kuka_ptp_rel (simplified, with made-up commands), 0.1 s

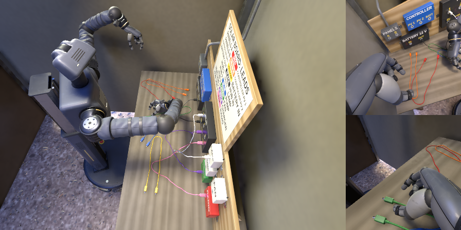R joints 96 18 -126 83 -17 61 124, 388 -7 57, -65 -8 -75, -10 99 -1, 24, tips 15 20 125, 15 74 126, 7 44 74, -10 40 66, -22 39 59. L joints 140 85 -99 123 -69 82 -146, 385 290 361, -6 -25 -97, -97 26 -1, 24, tips 16 -20 125, 15 -74 126, 6 -43 74, -10 -40 66, -22 -39 59. Torso joints 643. Base. Camera 246 -743 1116, 22 52 -83, 95 -32 5

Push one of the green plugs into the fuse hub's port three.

R: PTP_REL {A1 -0.02, A2 0.05, A3 -0.01, A4 -0.04, A5 0.04, A6 0.05, A7 -0.02}
L: PTP_REL {A1 0.01, A2 -0.06, A3 0.01, A4 0.02, A5 0.00, A6 0.00, A7 0.07}
L: GRIP(24.3)
